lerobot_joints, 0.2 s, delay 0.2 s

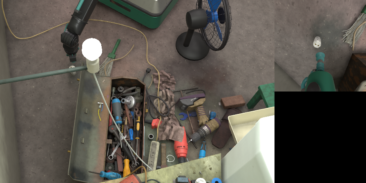R joints 0 57 192 143 0 -58 -42, 735 2 134, -1 1 -100, -67 74 1, 40. Torso joints 267. Camera 1476 691 1757, -42 -18 -89, -52 85 7
{"j1.pos": -0.1, "j2.pos": 57.4, "j3.pos": 192.3, "j4.pos": 142.7, "j5.pos": 0.4, "j6.pos": -57.7, "j7.pos": -42.5, "grip.pos": 100, "t1.pos": 267.0}

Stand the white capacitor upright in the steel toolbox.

{"j1.pos": 0.6, "j2.pos": 55.4, "j3.pos": 206.5, "j4.pos": 157.4, "j5.pos": 0.2, "j6.pos": -55.7, "j7.pos": -43.0, "grip.pos": 100, "t1.pos": 267.1}
